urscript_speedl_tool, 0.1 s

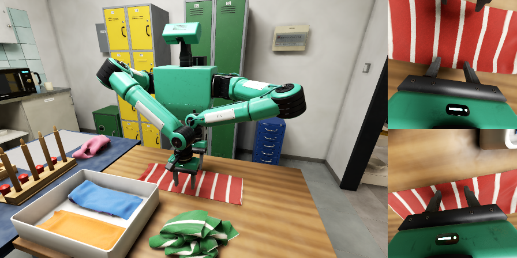R -38 477 591, 1 100 4, -96 -1 28, 58. L -5 475 717, -6 97 -24, -96 1 28, 58. Base. Camera 516, 0 38 93, 100 0 0

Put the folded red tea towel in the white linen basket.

speedl(in_tool([0.005, -0.001, 0.029, 0.00, 0.00, 0.00]), a=5) # right
rq_move(121) # right
speedl(in_tool([-0.007, 0.000, 0.038, 0.00, 0.00, 0.00]), a=5) # left
rq_move(121) # left
set_base([0.000, 0.000, 0.00])
